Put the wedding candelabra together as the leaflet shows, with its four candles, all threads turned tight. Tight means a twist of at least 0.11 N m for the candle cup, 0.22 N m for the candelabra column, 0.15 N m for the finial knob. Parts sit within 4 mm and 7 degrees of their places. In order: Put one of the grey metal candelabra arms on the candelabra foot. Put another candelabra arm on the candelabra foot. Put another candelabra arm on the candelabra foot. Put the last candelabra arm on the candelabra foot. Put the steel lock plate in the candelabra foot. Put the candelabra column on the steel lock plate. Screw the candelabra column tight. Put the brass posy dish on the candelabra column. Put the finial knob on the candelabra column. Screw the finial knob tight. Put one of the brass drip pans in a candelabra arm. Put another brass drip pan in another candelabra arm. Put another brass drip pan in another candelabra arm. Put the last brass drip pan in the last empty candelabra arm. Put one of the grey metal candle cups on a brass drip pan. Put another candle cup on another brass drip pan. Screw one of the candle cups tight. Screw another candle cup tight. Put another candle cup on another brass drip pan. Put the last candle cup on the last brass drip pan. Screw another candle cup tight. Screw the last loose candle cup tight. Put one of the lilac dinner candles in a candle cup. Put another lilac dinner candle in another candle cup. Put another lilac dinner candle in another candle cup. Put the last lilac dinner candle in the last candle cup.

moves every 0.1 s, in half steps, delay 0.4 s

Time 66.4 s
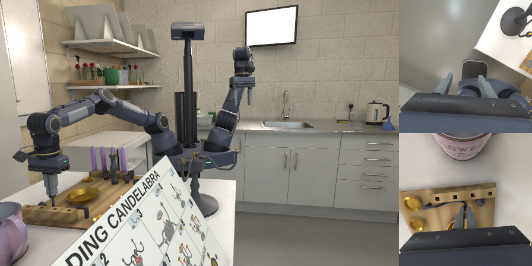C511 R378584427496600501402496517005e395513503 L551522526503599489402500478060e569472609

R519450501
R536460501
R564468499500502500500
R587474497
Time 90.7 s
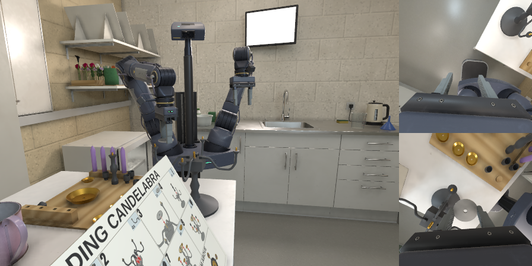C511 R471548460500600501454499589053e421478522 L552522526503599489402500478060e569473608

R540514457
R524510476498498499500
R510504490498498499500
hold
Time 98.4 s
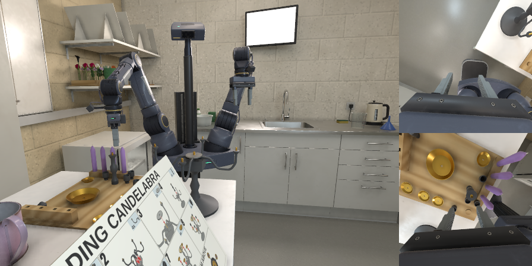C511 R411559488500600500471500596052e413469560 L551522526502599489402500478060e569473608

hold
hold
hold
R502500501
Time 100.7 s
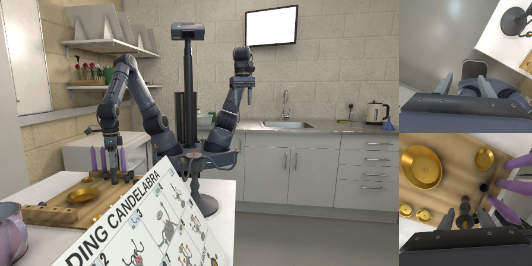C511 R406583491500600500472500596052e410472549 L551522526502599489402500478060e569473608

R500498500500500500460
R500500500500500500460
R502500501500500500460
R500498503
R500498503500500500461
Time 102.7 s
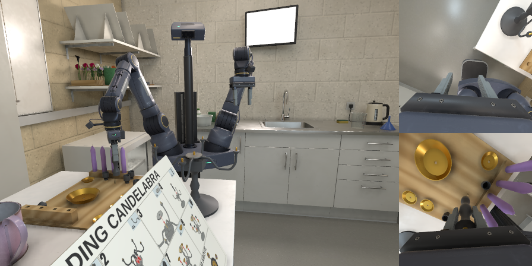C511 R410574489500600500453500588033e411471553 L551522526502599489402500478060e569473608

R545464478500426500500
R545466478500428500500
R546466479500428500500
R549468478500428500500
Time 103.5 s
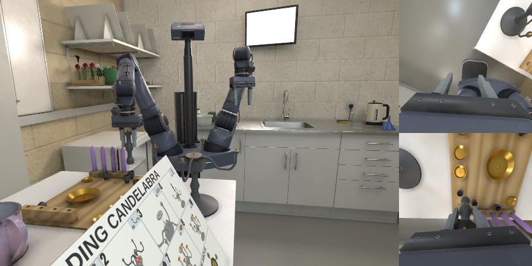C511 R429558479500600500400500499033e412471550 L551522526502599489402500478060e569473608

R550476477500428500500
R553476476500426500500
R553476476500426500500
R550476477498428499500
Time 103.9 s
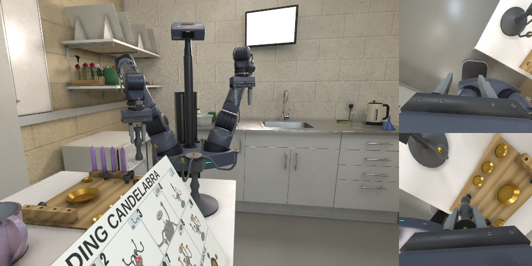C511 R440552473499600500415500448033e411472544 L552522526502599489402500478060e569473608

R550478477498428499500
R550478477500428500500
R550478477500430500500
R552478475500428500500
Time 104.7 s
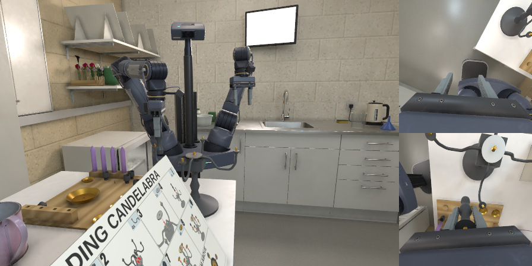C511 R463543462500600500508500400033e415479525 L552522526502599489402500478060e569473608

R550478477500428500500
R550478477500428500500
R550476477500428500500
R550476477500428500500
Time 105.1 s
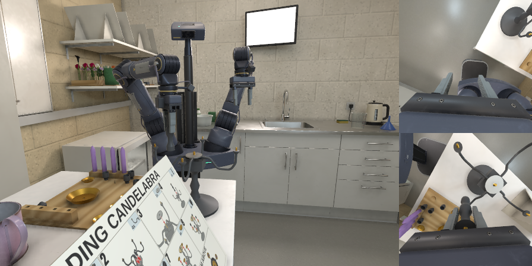C511 R474538456500600500559500419033e420483515 L552522526502599489402500478060e569473609

R550478477498430499500
R546480479498432499500
R533484484500450500500
R521490490500468500500
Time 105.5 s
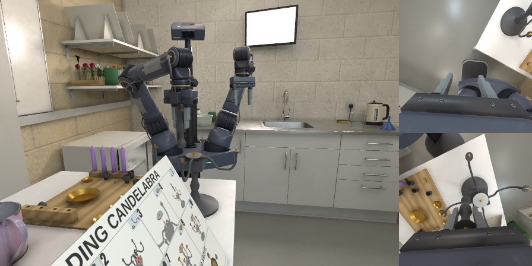C511 R485534451499600500592501461033e429490505 L552522526502599489402500478060e569473609

R509494497500484500500
hold
hold
hold
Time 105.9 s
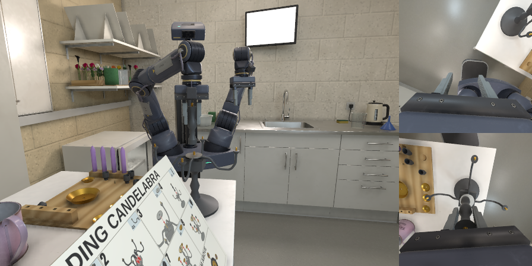C511 R494530446499600500600501503033e441494499 L552522526502599489402500478060e569473609

hold
R498498503
hold
R495496504
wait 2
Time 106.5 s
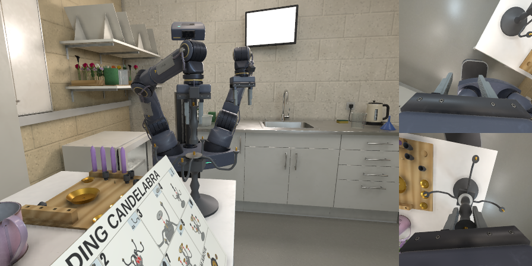C511 R495530446499600500600501508033e443495499 L552522526502599489402500478060e569473609

R500498503
hold
hold
hold
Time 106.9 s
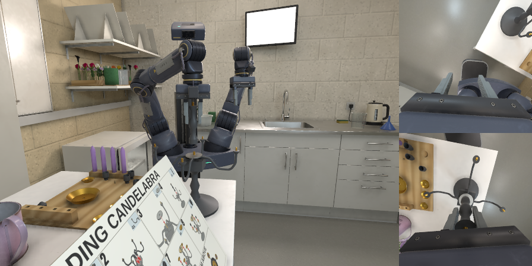C511 R494530446499600500600501508033e442495499 L552522526502599489402500478060e569473609

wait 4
R499498502
R498500499
R500502497
R499504494
R499504494498500499500
R499504494
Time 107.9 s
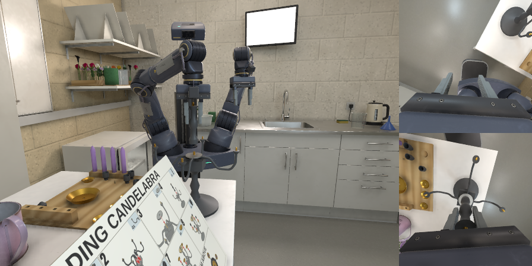C511 R495530446499600500600501508033e443495499 L552522526502599489402500478060e569473609

R498504496
R499506494
R499506494
R500506497
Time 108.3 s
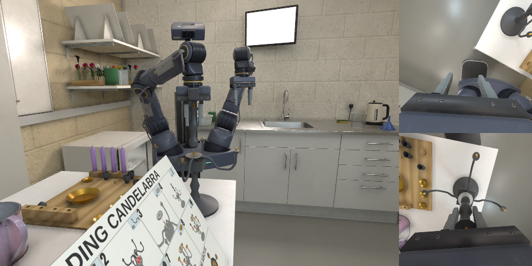C511 R495531444500600500600500508033e443496498 L552522526502599489402500478060e569473609

R500508500
R499508502
R499508502
R498508503
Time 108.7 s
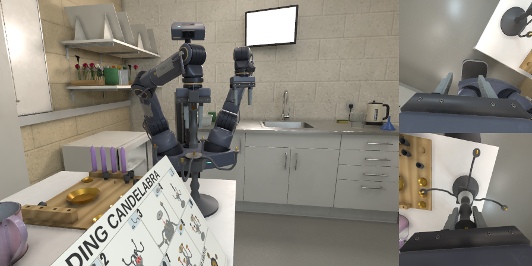C511 R495533443500600500600500508033e444497498 L552522526502599489402500478060e569473609

R499508504
R499508502
R499508502
R499508502
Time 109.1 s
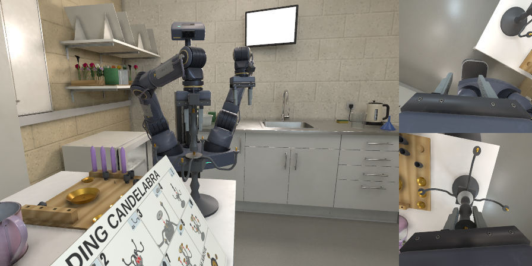C511 R495535442500600500600500508033e443497497 L552522526502599489402500478060e569473609

R498506503
R498504503
R499498502
hold
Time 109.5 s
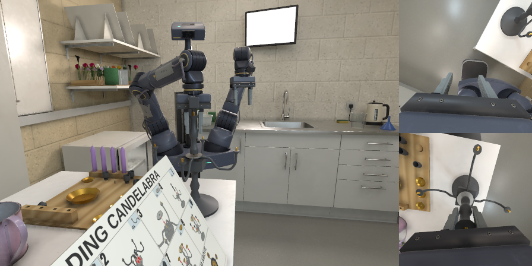C511 R495538442500600500600500508033e442498497 L552522526502599489402500478060e569473609

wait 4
R499498502500544500500
R499498502500588500500
R499498502500604500500
R499496502500606500500
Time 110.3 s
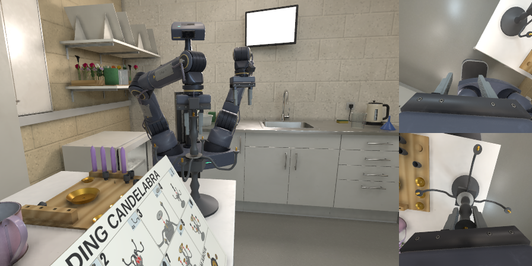C511 R495538442500600500600500508033e441498497 L552522526502599489402500478060e569473609

R499496502500606500500
R499496502500606500500
R499496502500606500500e505496503
R500496500500606500500
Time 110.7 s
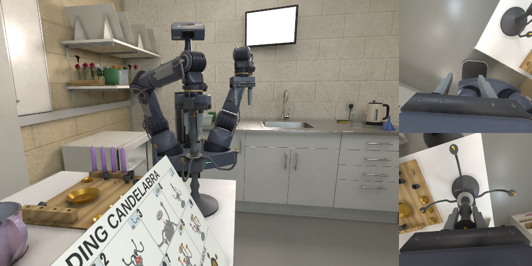C511 R495538443500600500591500458033e442496498 L552522526502599489402500478060e569473609

R500496500500606500500
R500496500500606500500
R500496500500606500500
R500496500500608500500
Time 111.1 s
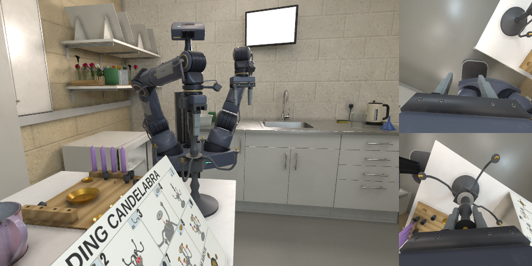C511 R495538443500600500533500406033e443494500 L552522526502599489402500478060e569473608

R500496500500608500500
R500496500500606500500
R500496500500606500500e507498505
R498496499500606500500
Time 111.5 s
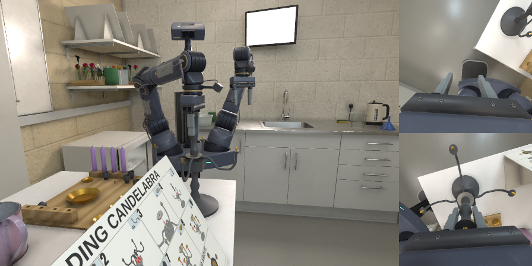C511 R495538443500600500457500410033e445492502 L552522526502599489402500478060e569473608

R498496499500606500500
R498496499500606500500
R498496499500606500500
R498496499500606500500
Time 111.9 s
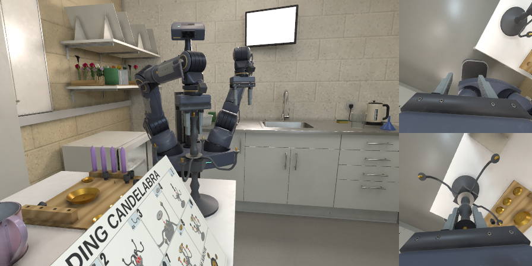C511 R495538443500600500406500467033e446490503 L552522526502599489402500478060e569473608

R498496499500604500500
R498496499500606500500
R498496499500604500500
R498496499500604500500e507498505
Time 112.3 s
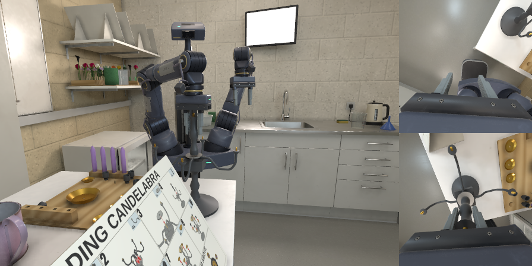C511 R495538443500600500411500545033e449489505 L552522526502599489402500478060e569473608

R497496500500604500500
R497496500500598500511
R497496500500562500500
hold
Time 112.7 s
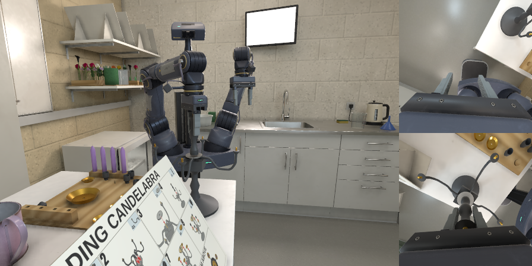C511 R495539443500600500469500595033e451487507 L552522526502599489402500478060e569473608

hold
R499498502500500500500
hold
R499500504500492500500
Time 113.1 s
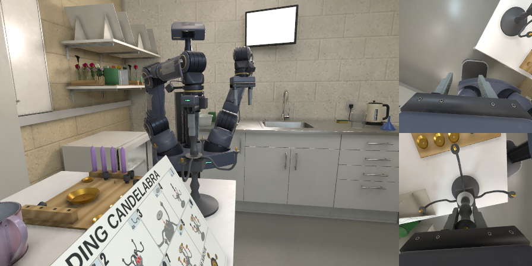C511 R495539443500600500533500594033e453486508 L552522526502599489402500478060e569473608

R498498503500456500500
R498498503500418500500
R499498502500402500500
R499500502500396500500
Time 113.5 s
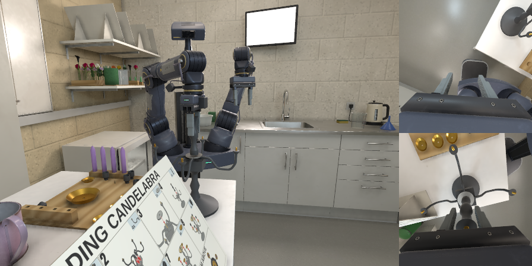C511 R495538442500600500535500594044e453486508 L552522526502599489402500478060e569473609

R497500500500394500500
R498498503500396500500
R498498503500398500500e486510488
R499498502500396500500
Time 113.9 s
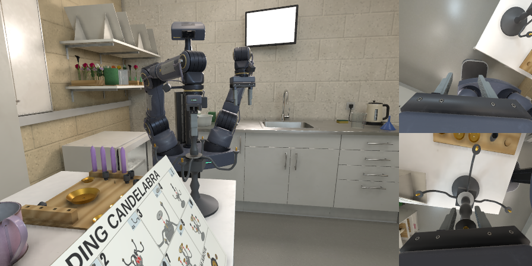C511 R495538443500600500485500599044e451487507 L552522526502599489402500478060e569473609

R499500502500398500500
R499498502500398500500
R498498503500398500500
R499498502500396500500
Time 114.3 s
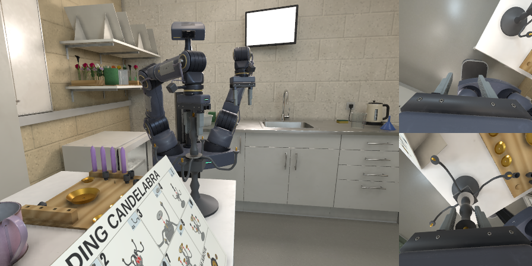C511 R495538443500600500419500559044e449488505 L552522526502599489402500478060e569473609

R499498502500394500500
R499500502500396500500
R498500503500398500500e489512488
R498498503500398500500
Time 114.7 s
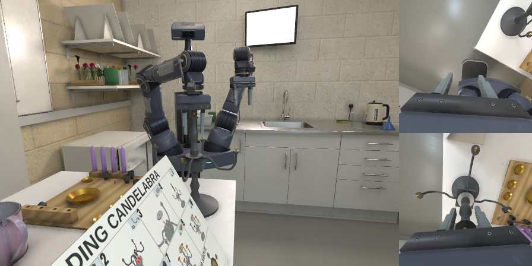C511 R495538442500600500401500486044e447490504 L552522526502599489402500478060e569473609

R499498502500396500500
R500498503500398500500
R499498502500394500500
R498500503498396499500
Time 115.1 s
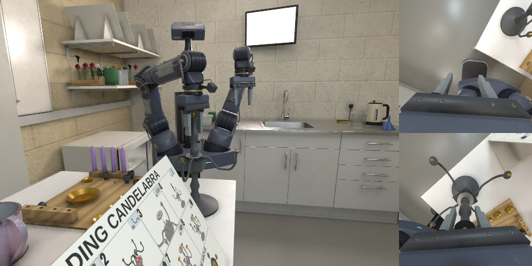C511 R495538442500600500440500420044e445492502 L552522526502599489402500478060e569473609

R499500502498398499500
R499498502500396500500
R499498502500396500500e496516488
R499500502500404500500
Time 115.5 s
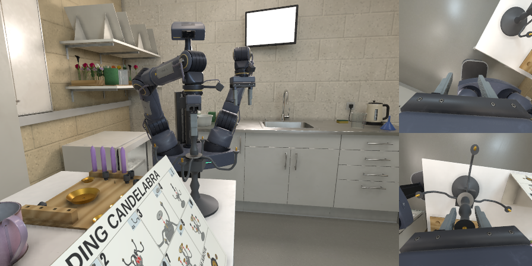C511 R495538442500600500514500401044e444494500 L552522526502599489402500478060e569473609

R498500503500440500500
hold
hold
R499498502498500499481
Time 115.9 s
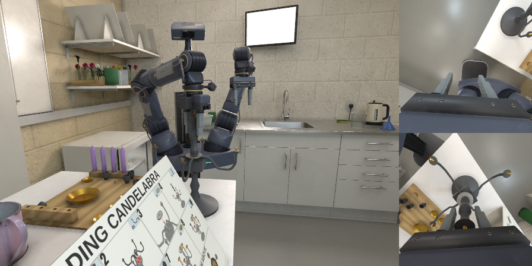C511 R495538442500600500579500439044e443496498 L552522526502599489402500478060e569473609

hold
hold
hold
hold
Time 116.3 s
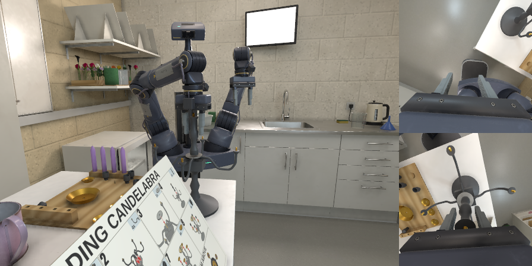C511 R495538443500600500592500462044e442497498 L552522526502599489402500478060e569473609

hold
hold
hold
R499498502500544500500
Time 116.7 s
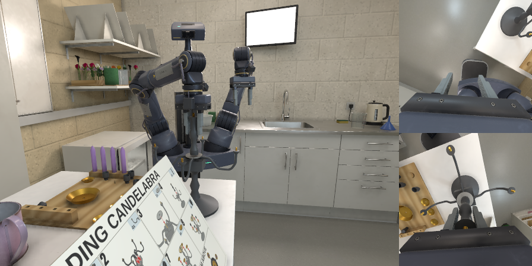C511 R495538442500600500593499462033e442496498 L552522526502599489402500478060e569473609

R499498502500586500500
R499498502500600500500
R499498502502602501500
R499498502500604500500e508496503
R499498502500604500500
R499498502502606501500
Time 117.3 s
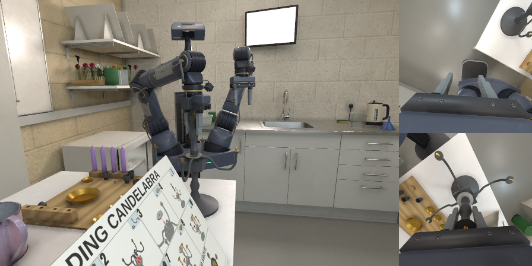C511 R495538442500600500576499435033e442495499 L552522526502599489402500478060e569473609

R500498500502606501500
R500498500500604500500
R500498500501606498500
R500498500501606498500
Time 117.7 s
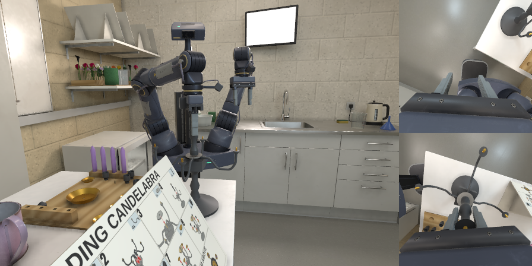C511 R495538443500600499510499400033e443494500 L552522526502599489402500478060e569473608

R500496500501602498500e509496501
R500496500501602498500
R500496500501602498500
R500496500501606498500
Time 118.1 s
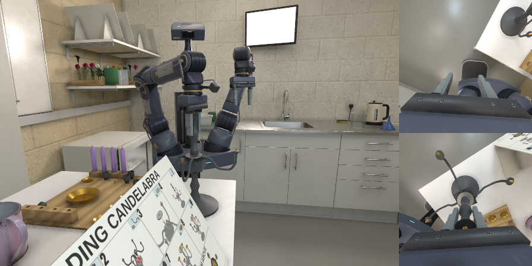C511 R495538443500600499436500423033e445491502 L552522526502599489402500478060e569473608

R498496499501606498500
R498496499501602498500
R498496499501604498500
R498496499498604499500e505498503
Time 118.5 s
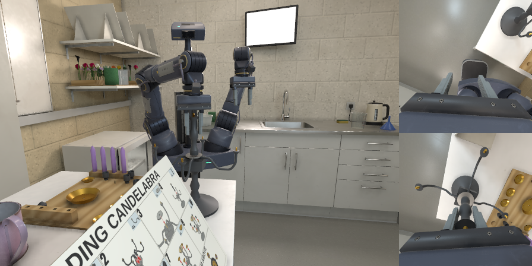C511 R495538443500600499401500489033e447490504 L552522526502599489402500478060e569473608

R498496499498604499500
R498496499498604499500
R498496499498604499500
R498496499498606499500
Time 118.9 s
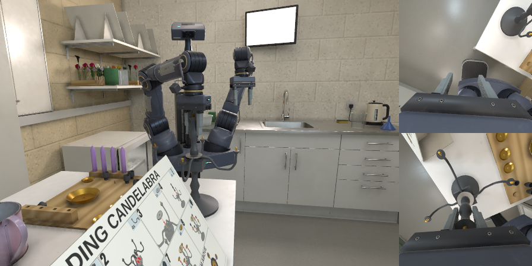C511 R495539443500600500422500563033e450488506 L552522526502599489402500478060e569473608

R497496500498596499511
R497496500498560499500
R497496500500522500500
hold
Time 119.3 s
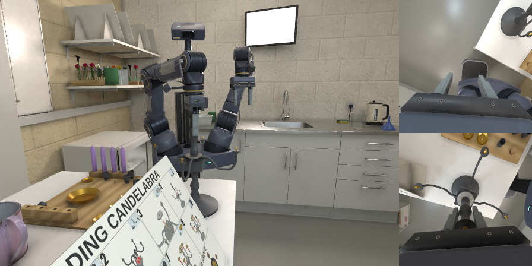C511 R495539443500600500488500599033e451487507 L552522526502599489402500478060e569473608

hold
hold
R498500503500492500500
R498500503500456500500
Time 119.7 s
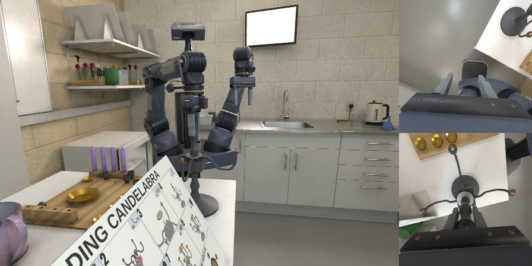C511 R495539443500600500535500594034e453487508 L552522526502599489402500478060e569473608

R499498502500418500500
R499498502500400500500
R499498502500396500500
R498500503500398500500
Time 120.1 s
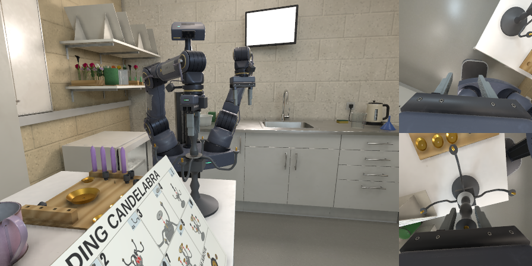C511 R495538442500600500533500595044e453487508 L552522526502599489402500478060e569473609

R499500502500396500500e484508489
R499498502498396499500
R499498502500398500500
R498498503500398500500
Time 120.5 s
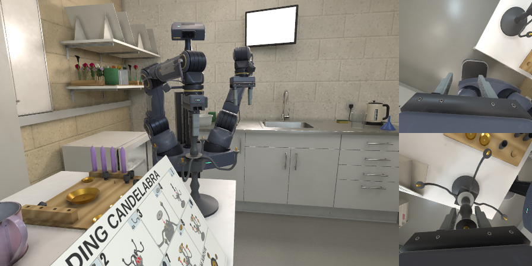C511 R495538442500600500465500594044e451488507 L552522526502599489402500478060e569473609

R498498503500396500500
R498498503500396500500
R499498502500398500500
R499498502500396500500
